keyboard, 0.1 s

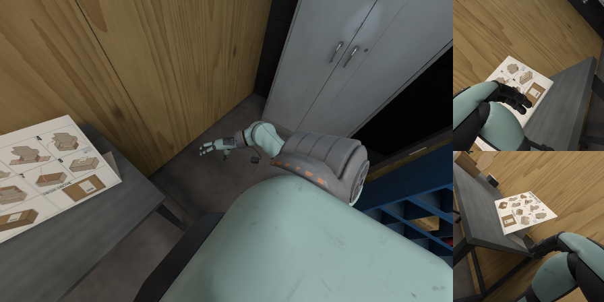R -28 492 318, -42 91 -1, -91 -42 -2, 81, tips 13 -10 103, 17 89 104, 3 89 105. L -393 490 -139, -8 91 41, 18 42 -89, 59, tips 13 -3 104, 18 -75 105, 4 -75 105. Base. Head -52 53. Camera 1428, 4 82 57, 100 -5 0

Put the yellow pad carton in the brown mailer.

R> a1 s1 L> a1 f1 s1 x1 B 1 -5 0.7
